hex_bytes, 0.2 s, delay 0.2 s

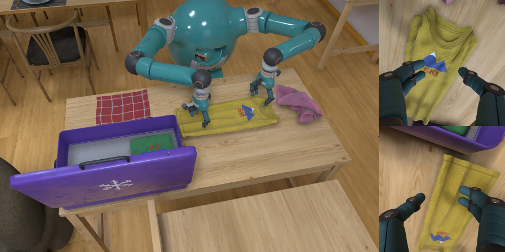R 52 982 806, -1 100 1, -52 -1 85, 61, tips 0 -40 145, 12 38 147, -12 39 146. L 336 978 929, -1 100 -1, 52 -1 -85, 61, tips 0 40 146, 12 -39 147, -12 -39 147. Base. Camera 1097, 1 79 61, 100 -1 0

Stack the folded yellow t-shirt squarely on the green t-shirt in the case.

74A7B28147FE80767682F80080080080080080080080080079F7408197FD807674831800800800800800800800800800800800800
